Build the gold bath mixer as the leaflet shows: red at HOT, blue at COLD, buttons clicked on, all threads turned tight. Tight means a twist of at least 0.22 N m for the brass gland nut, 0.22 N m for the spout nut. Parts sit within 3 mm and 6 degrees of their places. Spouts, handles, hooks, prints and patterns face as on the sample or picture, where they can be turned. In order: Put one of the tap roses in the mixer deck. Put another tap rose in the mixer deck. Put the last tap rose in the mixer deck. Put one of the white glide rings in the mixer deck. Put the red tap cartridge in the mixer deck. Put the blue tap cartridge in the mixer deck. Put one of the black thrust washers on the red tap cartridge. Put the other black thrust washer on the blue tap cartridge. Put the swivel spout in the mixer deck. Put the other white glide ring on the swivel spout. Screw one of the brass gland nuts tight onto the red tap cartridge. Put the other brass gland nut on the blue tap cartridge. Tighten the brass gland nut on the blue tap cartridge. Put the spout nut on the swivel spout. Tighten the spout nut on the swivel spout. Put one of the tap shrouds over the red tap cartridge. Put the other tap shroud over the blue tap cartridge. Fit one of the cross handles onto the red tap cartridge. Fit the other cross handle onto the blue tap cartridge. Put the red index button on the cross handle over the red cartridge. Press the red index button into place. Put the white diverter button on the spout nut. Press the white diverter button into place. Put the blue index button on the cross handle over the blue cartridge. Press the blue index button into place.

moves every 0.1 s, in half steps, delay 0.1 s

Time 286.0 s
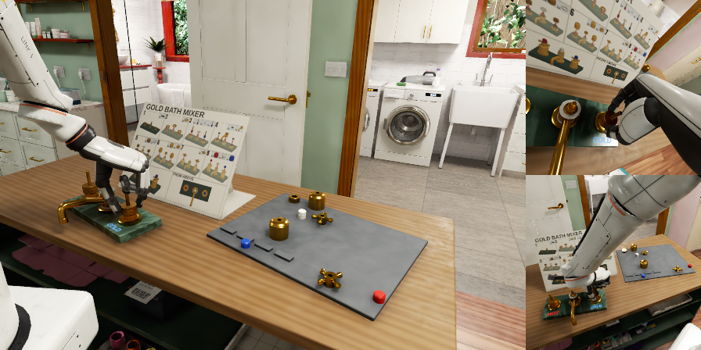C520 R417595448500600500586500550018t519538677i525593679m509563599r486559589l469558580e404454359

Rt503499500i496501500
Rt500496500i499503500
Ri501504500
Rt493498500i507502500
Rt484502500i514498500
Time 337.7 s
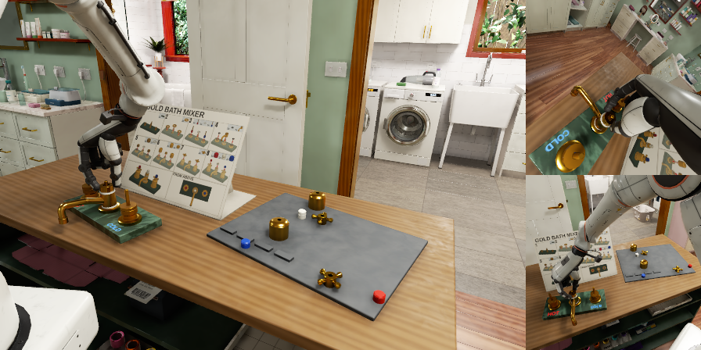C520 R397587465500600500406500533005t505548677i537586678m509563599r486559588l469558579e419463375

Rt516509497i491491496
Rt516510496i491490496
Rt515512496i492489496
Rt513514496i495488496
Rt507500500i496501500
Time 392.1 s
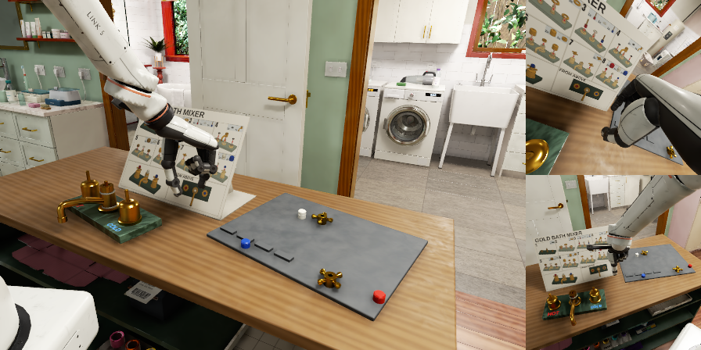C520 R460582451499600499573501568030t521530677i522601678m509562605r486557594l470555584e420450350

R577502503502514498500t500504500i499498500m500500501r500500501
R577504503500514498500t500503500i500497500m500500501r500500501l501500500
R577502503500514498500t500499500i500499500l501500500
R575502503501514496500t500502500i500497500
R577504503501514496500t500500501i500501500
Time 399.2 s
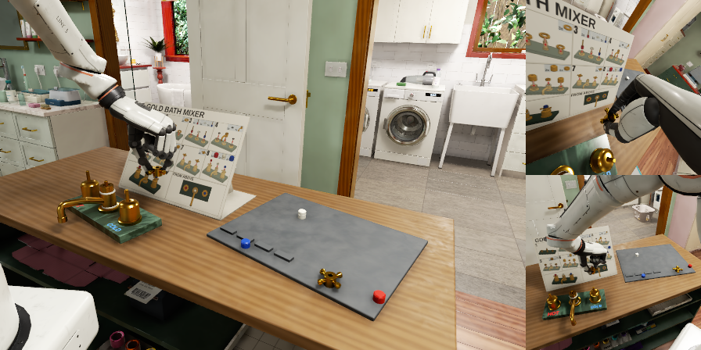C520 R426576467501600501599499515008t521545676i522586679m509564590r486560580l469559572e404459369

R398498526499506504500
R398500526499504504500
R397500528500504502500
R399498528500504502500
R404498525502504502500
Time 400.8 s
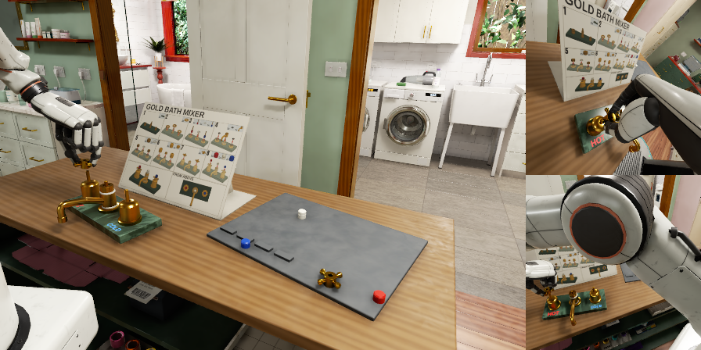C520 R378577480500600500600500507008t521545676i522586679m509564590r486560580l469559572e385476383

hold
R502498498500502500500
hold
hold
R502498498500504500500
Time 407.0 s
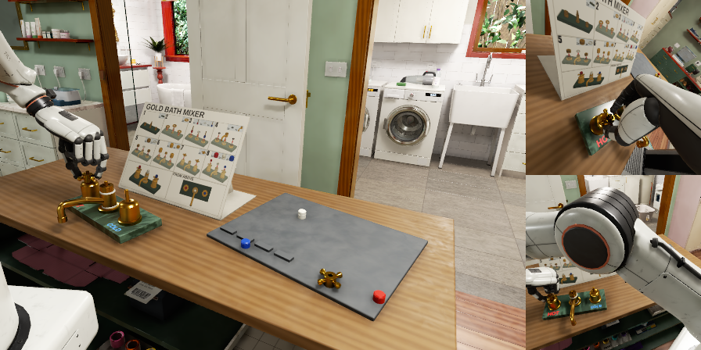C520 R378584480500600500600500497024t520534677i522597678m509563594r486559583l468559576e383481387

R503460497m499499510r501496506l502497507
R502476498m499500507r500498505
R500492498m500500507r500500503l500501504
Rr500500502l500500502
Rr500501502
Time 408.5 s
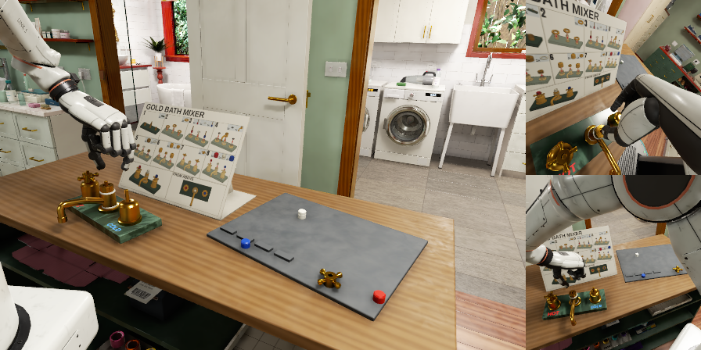C520 R408574463500600501600500494024t521535676i522598678m509561605r486557593l470555584e399461371

R594498448
R594498448500506498500
R594498448498506498500
R594498446498506498500
R594498446498506498500
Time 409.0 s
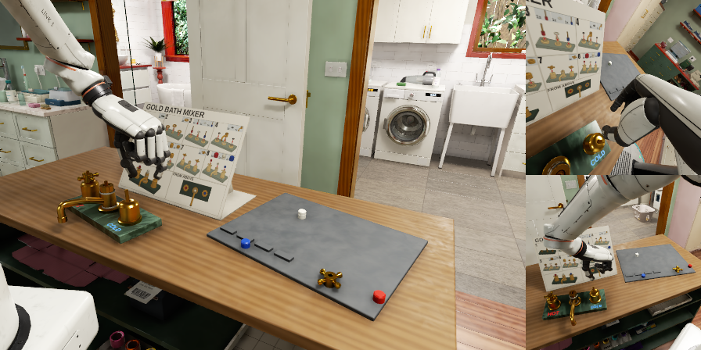C520 R433574449499600501599501489024t521535676i522598678m509561605r486557593l470555584e408454360

R592498447500506498500
R592498447500506498500
R594498448498506498500
R596498448498506498500
R594498448
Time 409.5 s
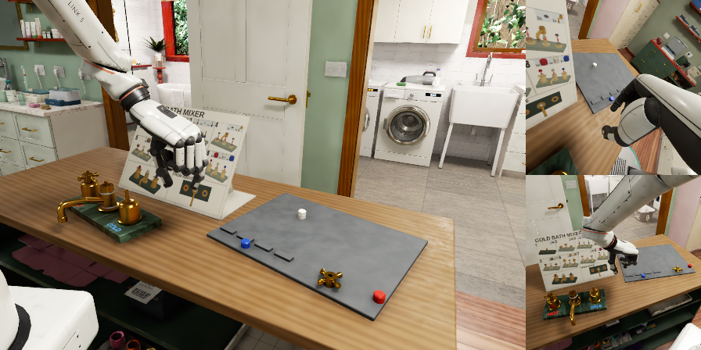C520 R459574435499600501599501484024t522535676i522598678m509561605r486557593l470555584e415450350

R592498447498504498500
R592498447498506498500
R594498446499506496500
R594498446501506496500
R594498448501506496500
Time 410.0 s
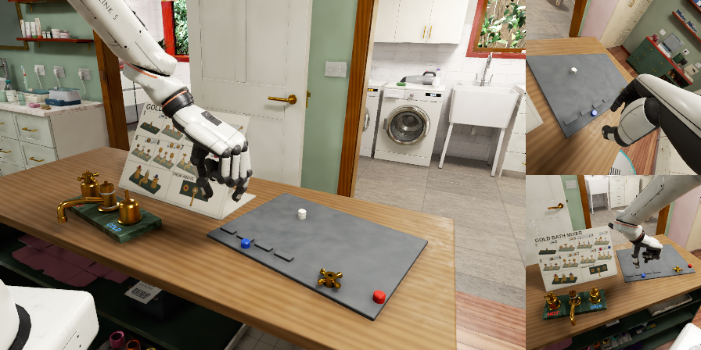C520 R484574420499600501598502480024t522535676i522598678m509561605r486557593l470555584e420448343

R594498449498506498500
R594500448498506498500
R594500448499506496500
R592504449499504496500
R594512449499504496500
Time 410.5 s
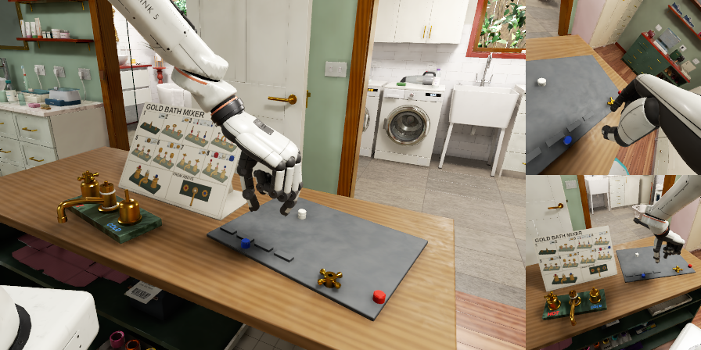C520 R509575406498600501597502476024t521535676i522598678m509561605r486557593l470555584e427449342

R594520449
R587532452498504498500
R580548455
R566564464499504496500
R547574476
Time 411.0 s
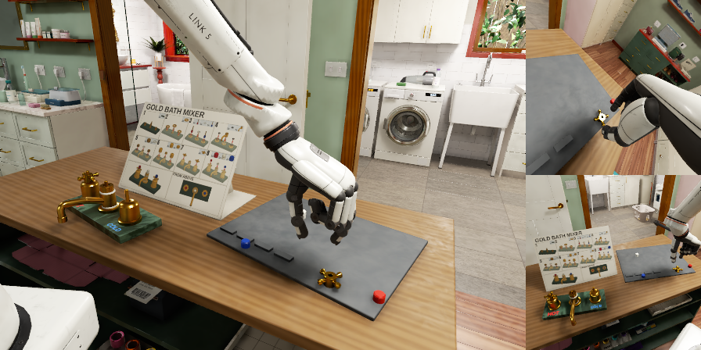C520 R531586394498600500596502473024t522535676i522598678m509561605r486557593l470555584e440453346

R525570487
R512558494
R502532498
R500510502
hold
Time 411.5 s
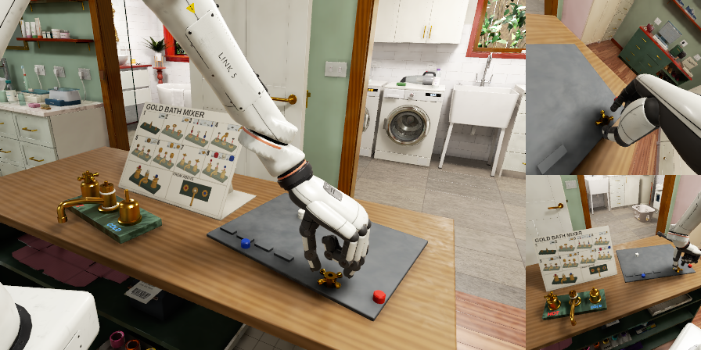C520 R535599392499600500596501473024t522535676i522598678m509561605r486557593l470555584e448458351

hold
hold
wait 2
R496498499
hold
hold
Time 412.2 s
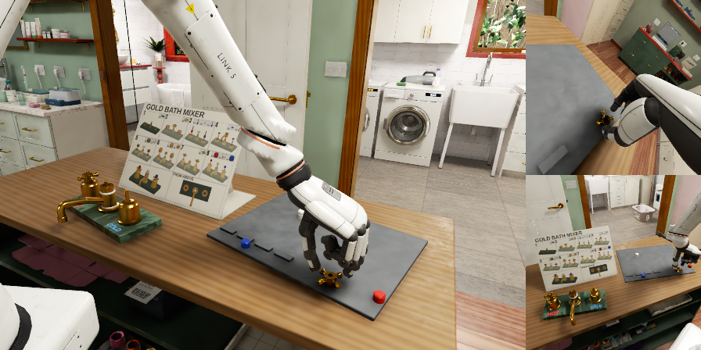C520 R535598392500600500596500473024t522535676i522598678m509561605r486557593l470555584e447458351

hold
R498510502500502500500t500505500i500494500
R498522502500504500500
R498528502500504500500t500504500i500494500
R498528500t500504500i500494500
R498516500i500494500
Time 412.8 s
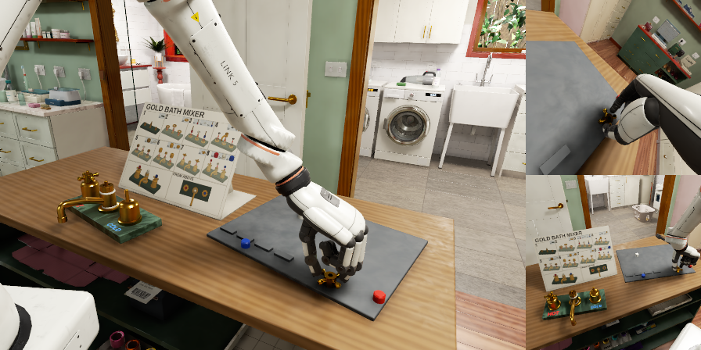C520 R535603392500600500595500470015t522540676i522592678m509561605r486557593l470555584e450461354

Rt499504500i500494500
Rt500504500i501493500
Rt500504500i500498499
R498500500t501505499i501494498m500500499
Rt501510497i502489496m500500496r500500496l501501497
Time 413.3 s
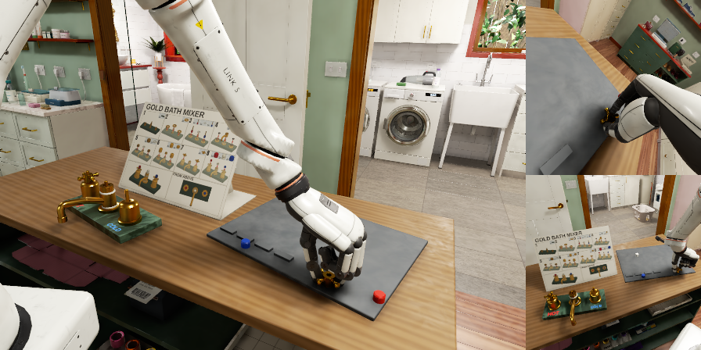C520 R534605392500600500596500470009t521543677i522586679m509562605r486557593l470555584e451461355

Rt501514496i502484495m500499495l501501496
Rt501514496m500500495r500500496
Rt501515496i502484495m500500495r500500496l501501496
Rt501510497i502489497m500500496r500500496
R498494498t501506498i501493498m500500496r500501496l500501497
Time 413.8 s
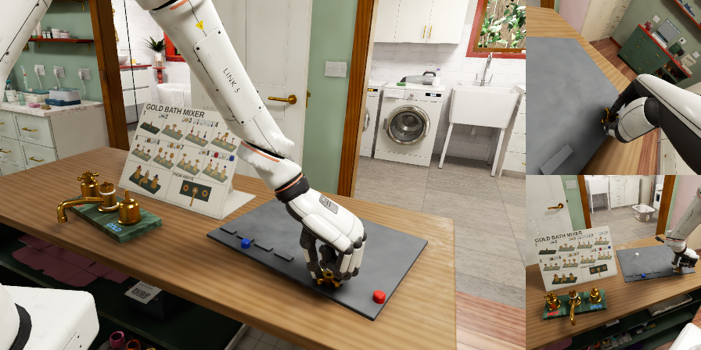C520 R534605392500600500596500470008t521544676i522585678m509562598r486557587l470557579e451461355

R498480500m500500496r499501496l500501497
R496462501m500500496r499501496l500501497
R483446511t501508498m500500496l500501497
R468436522500498500500m500501497r500502498
R449438536500496500500t501510498i501491498m500501497r500502498l500501498
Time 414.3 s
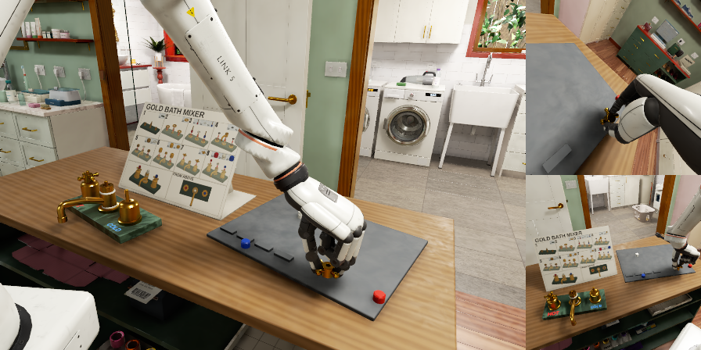C520 R532596394500600500596500471009t521543676i522585678m510562592r486558582l469559574e444456351

R432448546500494500500t501511497i501490497m499501498
R422460556500494500500t501513497i502488496r499502498
R417472559500492502500t501514497i502486496m500501499
R414482561502492502500t502515496i503485495
R413488560502492502500
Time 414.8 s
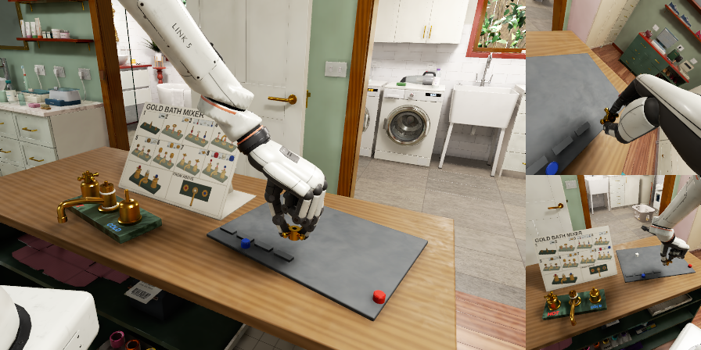C520 R513585408501600500597499476009t521544676i522585678m509564589r485561579l469560572e431452349

R413490558499490504500i502485495
R411490558499490504500
R409492555502490502500
R410492551502490502500
R407490547502490502500
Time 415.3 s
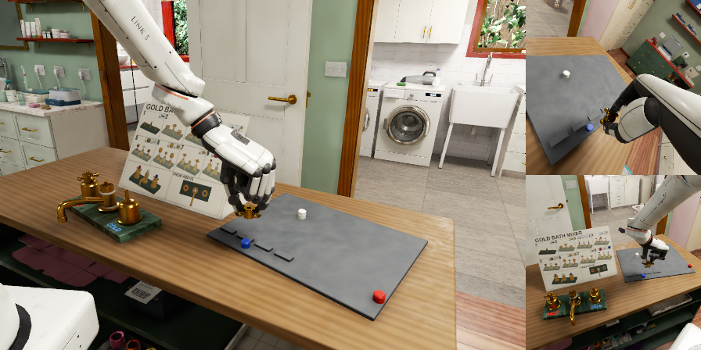C520 R489582423502600500599498484009t522544676i522584678m510564589r485561579l469560572e423451351

R406490544501490504500
R402490541499488504500
R403490539500488502500
R402492535502490502500
R400492533501490504500
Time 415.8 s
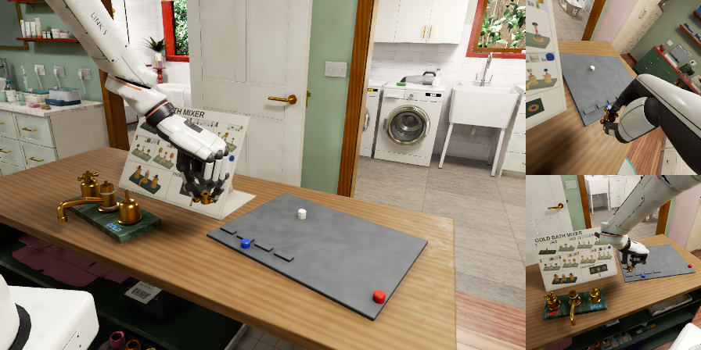C520 R463580435502600500600498494009t522544676i522584678m510564589r485561579l469560572e416451353

R399490530501490504500
R400490526500492502500
R400492524500492502500
R398492526502492502500
R402490523501492504500
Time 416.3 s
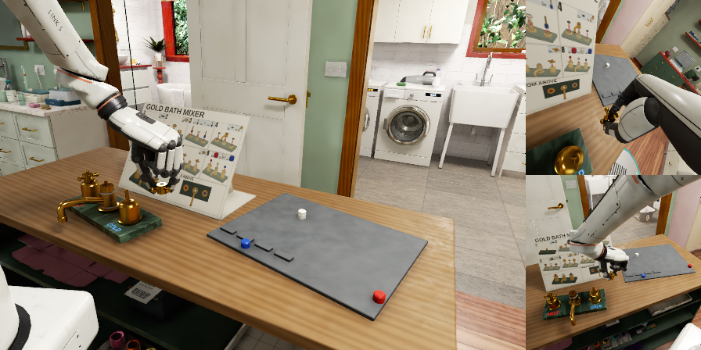C520 R436578443502600500600498502009t522544676i522584678m510564589r485561579l469560572e408452355

R411492521499494504500
R430498517500496502500
R450502513500496502500
R476502507
hold
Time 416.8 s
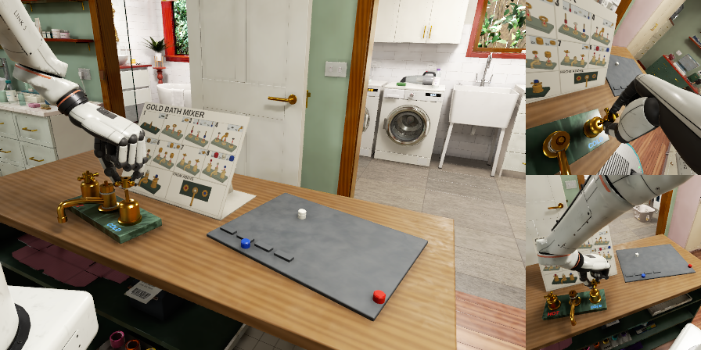C520 R416577448501600500600499506009t522544676i522584678m510564589r485561579l469560572e403454358

hold
R501498496502500502500
hold
hold
R502498498
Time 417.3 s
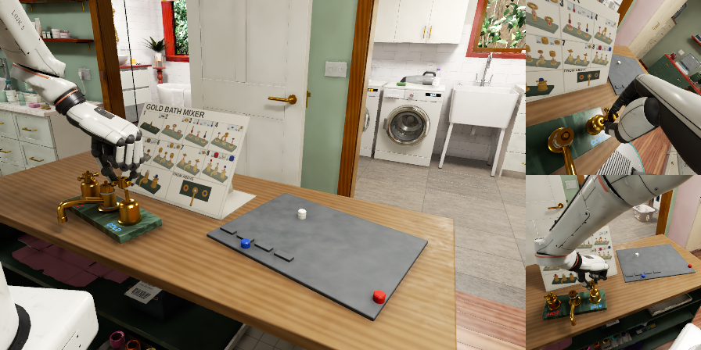C520 R416577448500600500600500506009t522544676i522584678m510564589r485561579l469560572e403453358

hold
R502498498
R505498497
hold
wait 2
R502500498500502500500
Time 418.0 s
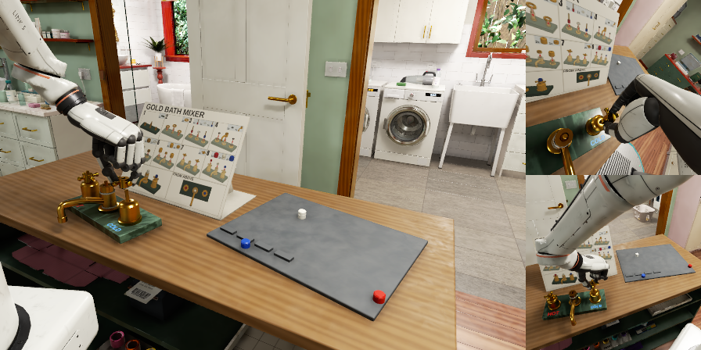C520 R417577447500600500600500506009t522544676i522584678m510564589r485561579l469560572e403453358

R504504499500506500500
R508506500500508500500
R506508499
R502508498
R500506498
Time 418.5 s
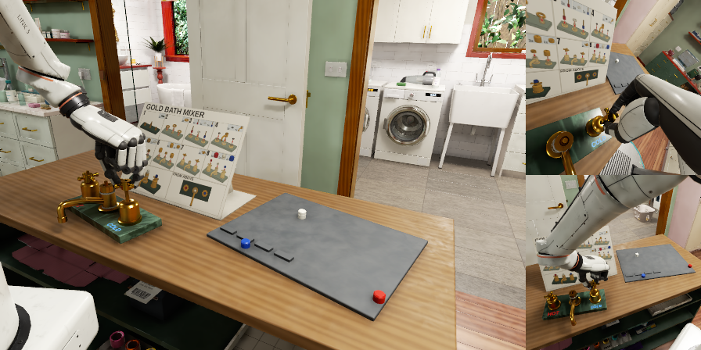C520 R418579448500600500600500502009t522544676i522584678m510564589r485561579l469560572e403454360

R500506498
R500506498
R503508497
R503510497
R502508498
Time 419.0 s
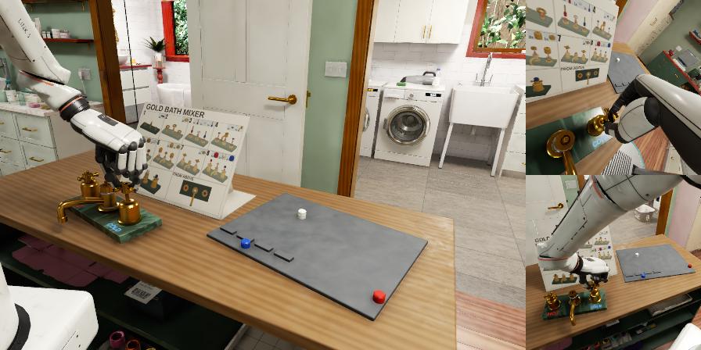C520 R417581448500600500600500502009t522544676i522584678m510564589r485561579l469560572e403455361

hold
R502498498
hold
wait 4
R502502498t502522494i504479493
R502506498t502523493i504477492
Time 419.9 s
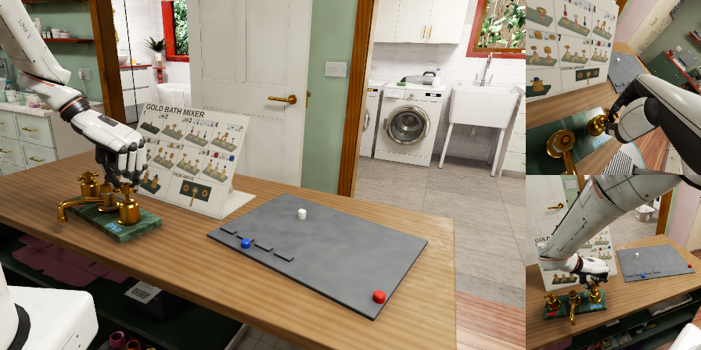C520 R417581448500600500600500502009t521544676i522584678m510564589r485561579l469560572e403455361

R502510498
R500516498t502523493
R500518498
R503520497
R503520497t504523493
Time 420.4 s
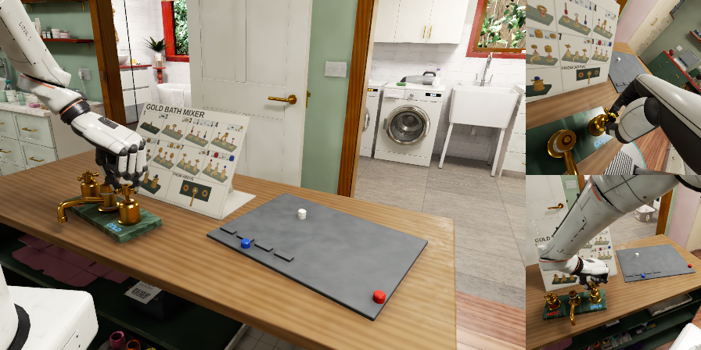C520 R417583448500600501600500502008t519544676i523583678m510564589r485561579l469560572e403455362

R503522497
R503522497
R503520497
R503520497
R501522496
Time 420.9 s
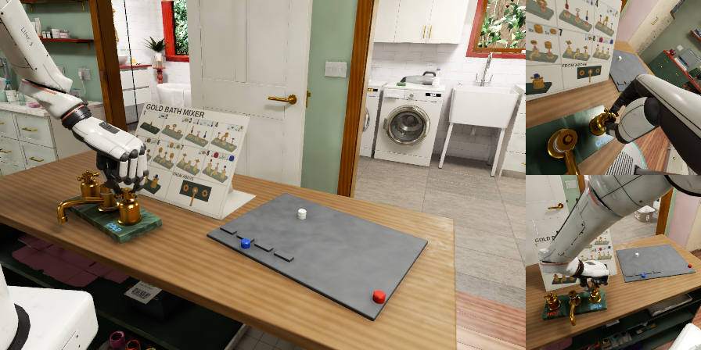C520 R417586448500600501600500502008t519544676i523583678m510564589r485561579l469560572e402456364

R501522496
R503520497
R503520497
R503522497
R503520497
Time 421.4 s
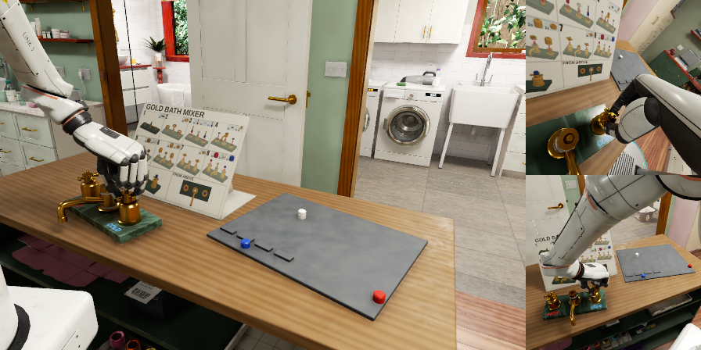C520 R417589448500600501600500502008t519544676i523583678m510564589r485561579l469560572e402457365

hold
hold
R501510496t504522494i504480493
R501504496t504518495i503483494
R502498498t503516496i502485495
R502494498t502514496i501487495
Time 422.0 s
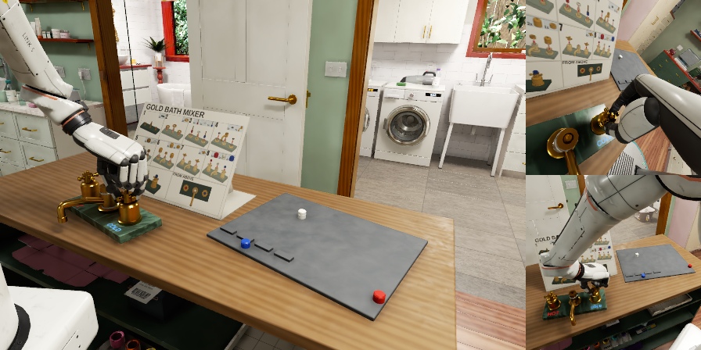C520 R417588448500600500600500502009t520543676i523583678m510564589r485561579l469560572e402457365

Rt502513497i501488496
Ri501489496
Rt502512497
Ri502490497
Rt502512497
Rt502511497
Ri501490497
R500496498500506500500
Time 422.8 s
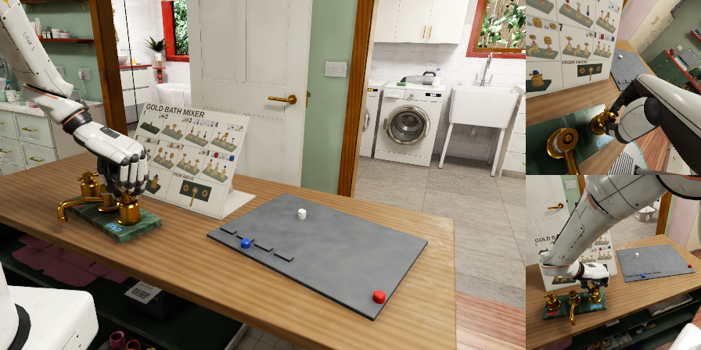C520 R417588448500600500600500502010t520543676i523583678m510564589r485561579l469560572e402457365

R500496498500512500500i501491497
hold
hold
Rt501508498i501493498
R502494498t500503499i500498499
Rt500499500i500501500
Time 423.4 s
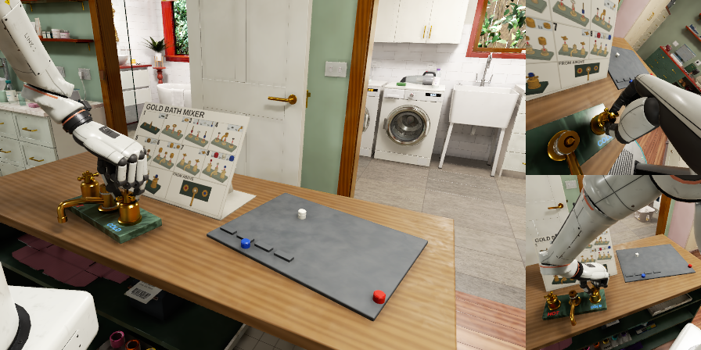C520 R417588448500600500600500497010t520542676i523584678m510564589r485561579l469560572e402458366

R502492498502502500500t500499500i500501500
R501492496t501499500i500502500
R501490496t501498500i500502500
R501480496t501495500i499508500m500499502r500499502l500499502
R501468496t501492500i499514500m500501505l500500504
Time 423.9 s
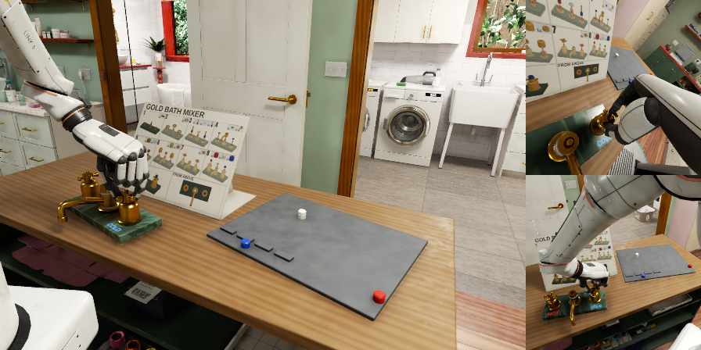C520 R417586448500600501600500496015t520539677i523587678m510564589r485561579l469560572e402457364

R500462498t501495500i499512500m500499506r500497508l500498505
R502464498t500499500i499505500m499498510r500498506l502497508
R502478498m499498510
Rt500501500i500499500m499499508r500500503l501498504
R500500498i500498500m500500503r500500503l500500503
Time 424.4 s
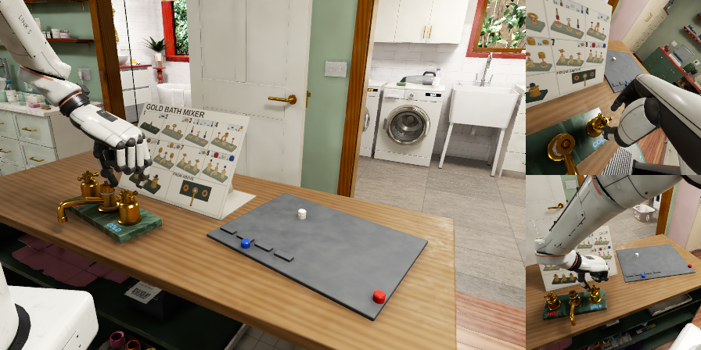C520 R418578448500600501600500496025t521534677i521600678m509562602r486558588l470556582e403455361

Rm500500502r500500503
Rr500500503l501500502
Rr500500503
Rm500501501
R500498498
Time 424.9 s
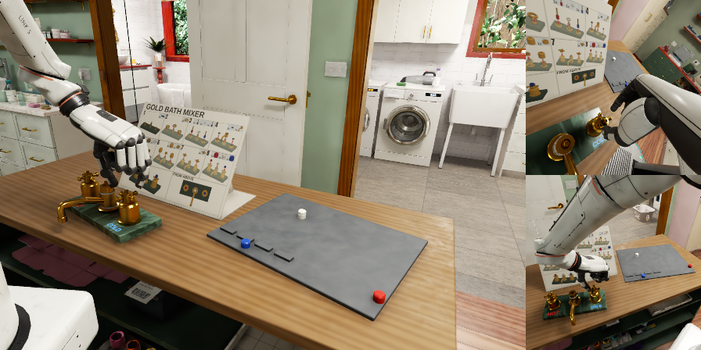C520 R417579448500600501600500496024t521534677i522598678m509562605r486558593l470555585e403455361

hold
hold
R514500485
R531502470
R549502456
R562502442
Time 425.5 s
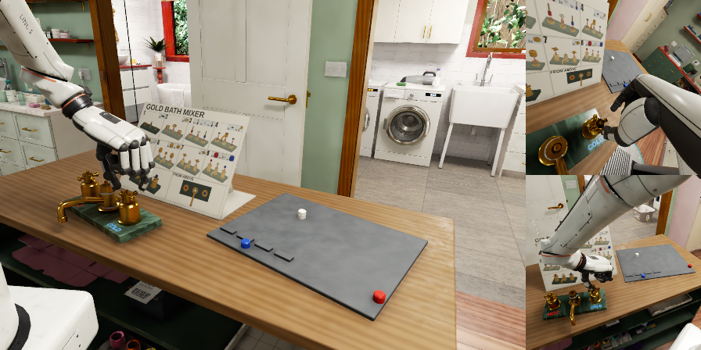C520 R423579442500600501600500496024t521534677i522598678m509562605r486558593l470555585e405453357

R573504432500498500500
R578504427
R580504426
R582506426
R582506428
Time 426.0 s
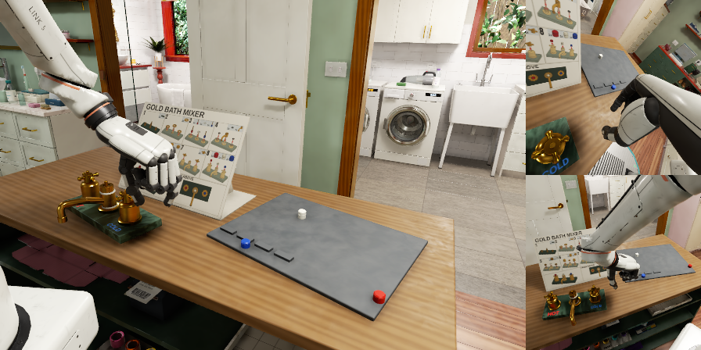C520 R444581423499600501600501498024t521534677i522598678m509562605r486558593l470555585e412447341

R584506429498500498500
R585504431
R588504436
R592506439499500496500
R595506442
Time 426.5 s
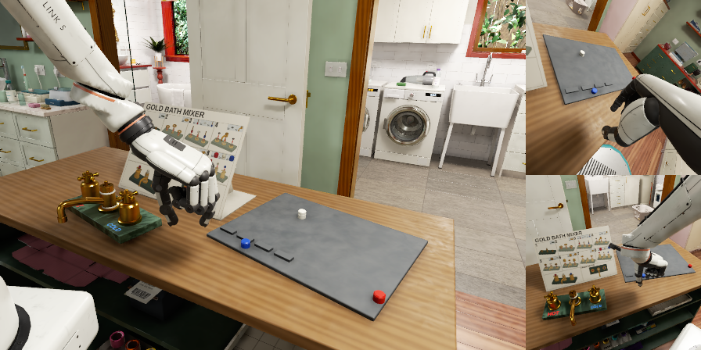C520 R468583405498600501600502499024t521534677i522598678m509562605r486558593l470555585e414446330

R598504448
R601504451499500496500
R600506457
R603506460
R606504467499500496500
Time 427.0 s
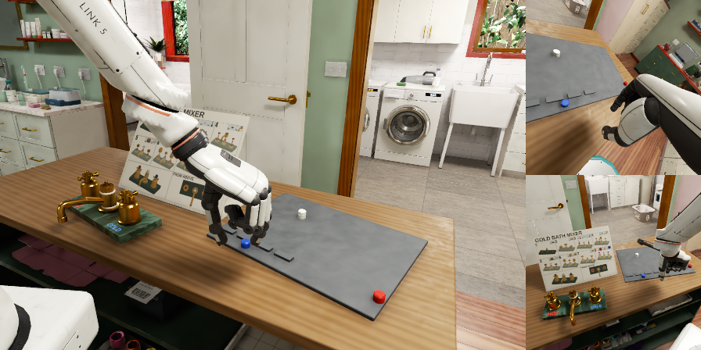C520 R495585393498600500600502499024t521534677i522598678m509562605r486558593l470555585e419446331

R607504471
R608504475
R608504477499500496500
R609504480
R606506483
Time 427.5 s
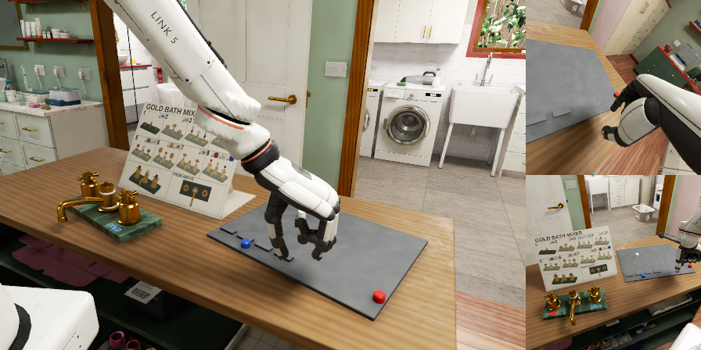C520 R524587386498600500600502500024t521534677i522598678m509562605r486558593l470555585e433449337

R608510484
R608516484
R600524484501500496500
R589530485
R564538490
